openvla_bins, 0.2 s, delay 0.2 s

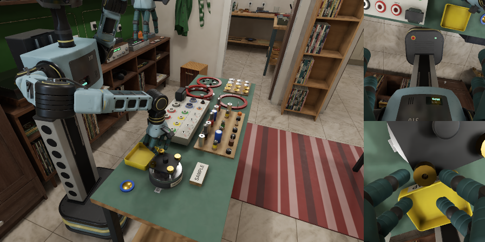R -97 110 863, -3 83 56, -71 38 -60, 30, tips 19 -23 131, 19 23 131, -19 22 131, -19 -22 131. L -134 -337 800, -3 83 56, -19 55 -82, 112, tips 19 66 131, 19 -66 131, -19 -66 131, -19 66 131. Base. Camera 680, 3 -83 -56

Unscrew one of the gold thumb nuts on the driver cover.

135 129 127 126 203 179 68 128 128 128 128 128 128 128 128 128 128 128 128 128 128 128 128 128 128 255 128 128 128 128 128 128 128 128 128 128 128 128 128 128 128
